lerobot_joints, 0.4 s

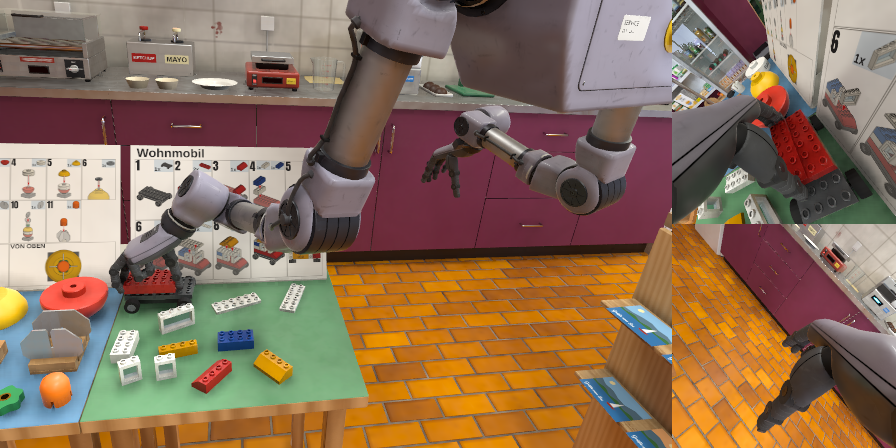R joints 1 9 101 8 -65 2, 491 -317 148, 0 0 -100, 100 0 0, 96, tips 15 -12 123, 26 105 124, 5 106 125, -16 106 122, -40 102 103. L joints 10 8 65 -29 -64 79, 475 440 51, 0 1 -100, -36 -93 0, 91, tips 13 6 125, 25 -101 125, 5 -100 125, -12 -43 55, -28 -41 51. Torso joints 563. Base. Camera -393 585 597, 76 -49 -43, -52 -85 7
{"right_j1.pos": 1.0, "right_j2.pos": 8.5, "right_j3.pos": 101.3, "right_j4.pos": 7.6, "right_j5.pos": -65.3, "right_j6.pos": 1.8, "right_grip.pos": 100, "right_thumb_x.pos": 15.0, "right_thumb_y.pos": -12.0, "right_thumb_z.pos": 123.1, "right_index_x.pos": 25.9, "right_index_y.pos": 105.4, "right_index_z.pos": 124.4, "right_middle_x.pos": 5.0, "right_middle_y.pos": 106.3, "right_middle_z.pos": 125.3, "right_ring_x.pos": -16.1, "right_ring_y.pos": 106.2, "right_ring_z.pos": 121.7, "right_little_x.pos": -39.7, "right_little_y.pos": 102.0, "right_little_z.pos": 103.2, "left_j1.pos": 9.8, "left_j2.pos": 8.5, "left_j3.pos": 65.3, "left_j4.pos": -29.3, "left_j5.pos": -63.7, "left_j6.pos": 79.2, "left_grip.pos": 95, "left_thumb_x.pos": 13.4, "left_thumb_y.pos": 5.8, "left_thumb_z.pos": 124.6, "left_index_x.pos": 25.5, "left_index_y.pos": -101.0, "left_index_z.pos": 125.5, "left_middle_x.pos": 5.0, "left_middle_y.pos": -100.2, "left_middle_z.pos": 125.1, "left_ring_x.pos": -11.8, "left_ring_y.pos": -42.8, "left_ring_z.pos": 55.3, "left_little_x.pos": -27.8, "left_little_y.pos": -40.5, "left_little_z.pos": 51.1, "t1.pos": 563.0, "forward.pos": 0.0, "left.pos": 0.0, "turn_left.pos": 0.0}

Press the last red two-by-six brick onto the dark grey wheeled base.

{"right_j1.pos": 1.1, "right_j2.pos": 8.6, "right_j3.pos": 101.3, "right_j4.pos": 7.6, "right_j5.pos": -65.3, "right_j6.pos": 1.8, "right_grip.pos": 100, "right_thumb_x.pos": 15.0, "right_thumb_y.pos": -12.0, "right_thumb_z.pos": 123.1, "right_index_x.pos": 25.9, "right_index_y.pos": 105.4, "right_index_z.pos": 124.4, "right_middle_x.pos": 5.0, "right_middle_y.pos": 106.3, "right_middle_z.pos": 125.3, "right_ring_x.pos": -16.1, "right_ring_y.pos": 106.2, "right_ring_z.pos": 121.8, "right_little_x.pos": -39.7, "right_little_y.pos": 102.0, "right_little_z.pos": 103.2, "left_j1.pos": 10.2, "left_j2.pos": 8.3, "left_j3.pos": 64.6, "left_j4.pos": -29.7, "left_j5.pos": -63.4, "left_j6.pos": 79.4, "left_grip.pos": 80, "left_thumb_x.pos": 16.4, "left_thumb_y.pos": -37.0, "left_thumb_z.pos": 124.7, "left_index_x.pos": 24.5, "left_index_y.pos": -79.8, "left_index_z.pos": 128.6, "left_middle_x.pos": 4.0, "left_middle_y.pos": -76.2, "left_middle_z.pos": 123.1, "left_ring_x.pos": -11.7, "left_ring_y.pos": -42.9, "left_ring_z.pos": 55.2, "left_little_x.pos": -27.6, "left_little_y.pos": -40.6, "left_little_z.pos": 51.1, "t1.pos": 562.9, "forward.pos": 0.0, "left.pos": 0.0, "turn_left.pos": 0.0}
